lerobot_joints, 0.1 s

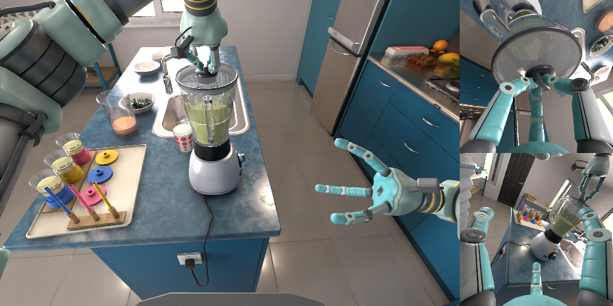R joints 4 49 6 116 153 -74 48, 391 -211 293, 21 98 1, 98 -21 0, 142, tips 0 -82 146, 71 41 147, -71 41 146. L joints 105 11 -72 67 117 -124 6, 647 49 431, 43 -1 -90, 0 100 -1, 3, tips 0 18 144, 3 -3 144, -5 -2 147. Torso joints 503. Base. Head 0 43. Camera 106 -3 643, 73 0 -68, 0 -100 0
{"right_j1.pos": 3.7, "right_j2.pos": 49.4, "right_j3.pos": 5.7, "right_j4.pos": 116.2, "right_j5.pos": 153.0, "right_j6.pos": -74.4, "right_j7.pos": 47.9, "right_grip.pos": 100, "right_thumb_x.pos": 0.0, "right_thumb_y.pos": -82.0, "right_thumb_z.pos": 146.5, "right_index_x.pos": 71.0, "right_index_y.pos": 40.8, "right_index_z.pos": 146.7, "right_middle_x.pos": -70.8, "right_middle_y.pos": 41.1, "right_middle_z.pos": 146.4, "left_j1.pos": 104.6, "left_j2.pos": 10.7, "left_j3.pos": -72.1, "left_j4.pos": 66.8, "left_j5.pos": 117.1, "left_j6.pos": -123.6, "left_j7.pos": 6.3, "left_grip.pos": 2, "left_thumb_x.pos": 0.0, "left_thumb_y.pos": 18.3, "left_thumb_z.pos": 144.1, "left_index_x.pos": 3.2, "left_index_y.pos": -3.0, "left_index_z.pos": 144.1, "left_middle_x.pos": -5.3, "left_middle_y.pos": -2.3, "left_middle_z.pos": 146.9, "t1.pos": 502.7, "forward.pos": 0.0, "left.pos": 0.0, "turn_left.pos": 0.0, "pan.pos": 0.0, "tilt.pos": 43.0}

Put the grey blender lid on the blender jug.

{"right_j1.pos": 4.0, "right_j2.pos": 49.5, "right_j3.pos": 5.5, "right_j4.pos": 116.0, "right_j5.pos": 153.0, "right_j6.pos": -74.4, "right_j7.pos": 48.0, "right_grip.pos": 100, "right_thumb_x.pos": 0.0, "right_thumb_y.pos": -81.5, "right_thumb_z.pos": 146.6, "right_index_x.pos": 71.3, "right_index_y.pos": 41.1, "right_index_z.pos": 146.7, "right_middle_x.pos": -70.6, "right_middle_y.pos": 41.1, "right_middle_z.pos": 146.1, "left_j1.pos": 103.1, "left_j2.pos": 10.7, "left_j3.pos": -72.3, "left_j4.pos": 66.8, "left_j5.pos": 116.7, "left_j6.pos": -122.7, "left_j7.pos": 6.1, "left_grip.pos": 35, "left_thumb_x.pos": 0.0, "left_thumb_y.pos": -16.4, "left_thumb_z.pos": 119.7, "left_index_x.pos": -33.7, "left_index_y.pos": 20.0, "left_index_z.pos": 97.7, "left_middle_x.pos": 37.1, "left_middle_y.pos": 22.1, "left_middle_z.pos": 93.8, "t1.pos": 502.1, "forward.pos": -0.1, "left.pos": 0.2, "turn_left.pos": 0.0, "pan.pos": 0.1, "tilt.pos": 43.0}
